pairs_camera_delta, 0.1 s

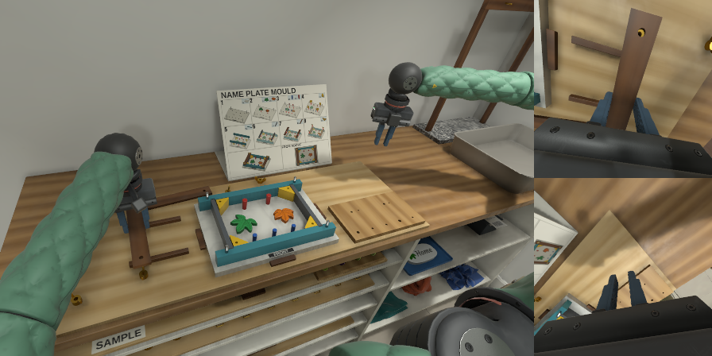R 377 -121 988, -9 79 60, 99 15 -5, 19. L -324 116 742, -10 79 61, -91 18 -38, 37. Camera 647, 9 -79 -60

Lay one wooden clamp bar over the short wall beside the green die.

R: position x=+0 y=+0 z=+0 | L: position x=+52 y=-12 z=+4 rotation rx=+0.1 ry=+0.7 rz=-0.1 grip=-10
